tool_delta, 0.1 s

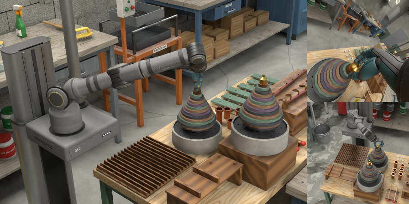R 144 831 1680, 0 100 -1, 24 1 97, 33, tips 13 16 105, 20 62 105, 5 62 105. Base. Camera 1089, -2 47 88, 100 4 0

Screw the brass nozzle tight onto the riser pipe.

R500500500500500500497t500503500i500500500m501498500 B500500500
